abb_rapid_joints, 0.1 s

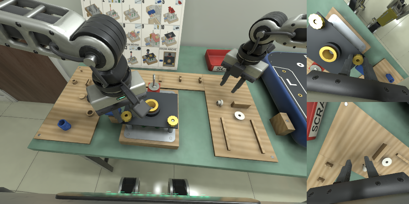R joints 99 52 -113 98 -87 74 92, 456 -269 55, 0 0 -100, -74 -68 0, 36. L joints 101 33 -102 131 -86 79 125, 291 81 110, 0 -1 -100, -48 88 0, 28. Torso joints 376. Base. Head 2 55. Camera 112 2 431, 57 2 -82, 3 -100 0
T_ROB_R: MoveAbsJ [99.0,52.4,-113.2,98.3,-86.9,73.6,91.7], vmax, fine, tool0;
T_ROB_R: g_MoveTo 36.3;
T_ROB_L: MoveAbsJ [101.4,32.6,-101.9,131.0,-86.3,79.1,125.4], vmax, fine, tool0;
T_ROB_L: g_MoveTo 28.4;
Set_torso [376.5];
Set_base [0.0,0.0,0.0];
Set_head [1.6,55.0];

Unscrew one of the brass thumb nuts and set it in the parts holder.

T_ROB_L: MoveAbsJ [101.7,32.7,-101.8,130.9,-85.9,79.4,145.8], vmax, fine, tool0;
T_ROB_L: g_MoveTo 0.5;
Set_base [0.1,0.0,0.0];
Set_head [1.7,54.9];
